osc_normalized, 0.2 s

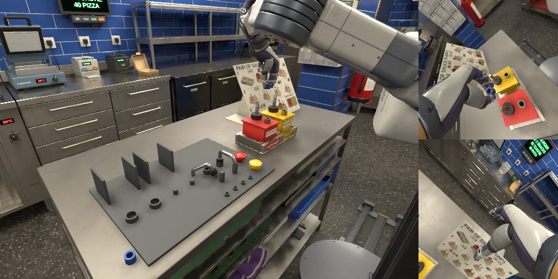R 623 -125 445, 0 0 -100, 100 0 0, 96, tips 15 -12 123, 21 106 124, 4 106 125, -13 107 122, -28 104 102. L 479 43 233, 0 1 -100, 15 99 1, 14, tips 16 -32 124, 24 -60 125, 6 -60 126, -10 -43 57, -22 -42 51. Base. Camera 199 843 421, 50 -74 -45, -83 -56 0

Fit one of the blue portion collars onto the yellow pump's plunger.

[0.000, 0.000, 0.000, 0.000, 0.000, 0.000, -1.00, 0.000, 0.000, 0.000, 0.000, 0.000, 0.000, 0.000, 0.000, 0.000, 0.000, 0.000, 0.000, 0.000, 0.000, 0.000, 0.000, -0.296, 0.064, -0.002, 0.000, -0.037, 1.00, 0.000, 0.000, 0.000, 0.000, 0.000, 0.000, 0.003, 0.007, -0.005, 0.000, 0.000, 0.000, 0.000, 0.000, 0.000, 0.000, 0.000, 0.000]
